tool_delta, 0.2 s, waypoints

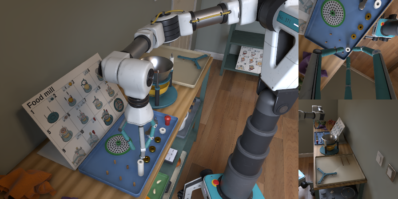R -27 588 492, 1 100 0, 95 0 -33, 35, tips 0 -24 199, 21 12 200, -21 12 200. Base. Camera 717, 0 61 79, 100 -1 0

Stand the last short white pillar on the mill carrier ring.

R490504514500499500499t500500500i500500500m500500500 B500500500
